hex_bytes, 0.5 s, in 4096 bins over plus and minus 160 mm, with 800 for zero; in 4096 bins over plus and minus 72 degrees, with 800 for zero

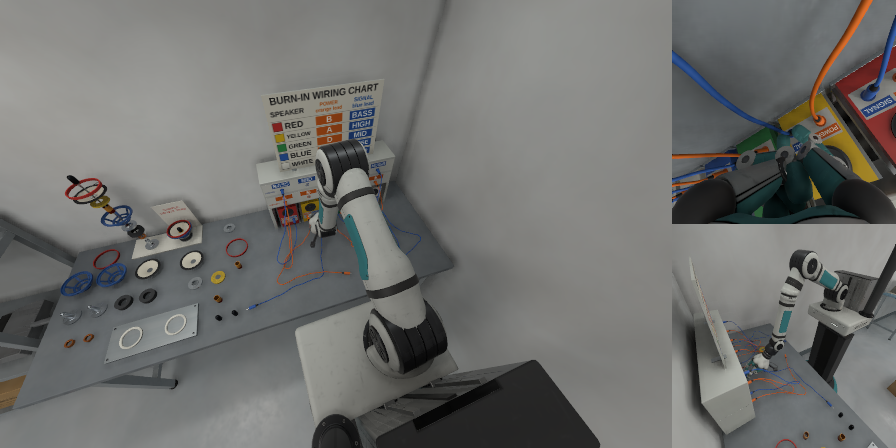R -88 876 677, -21 72 66, -22 -69 69, 35, tips 0 40 59, -15 10 70, 11 15 146, -12 15 146, 11 0 74. Base. Camera 918, 0 80 61, 100 0 0

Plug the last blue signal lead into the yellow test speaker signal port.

7FD80E8378018097F4CA2800800800800800800800800800800800800800800800800800800
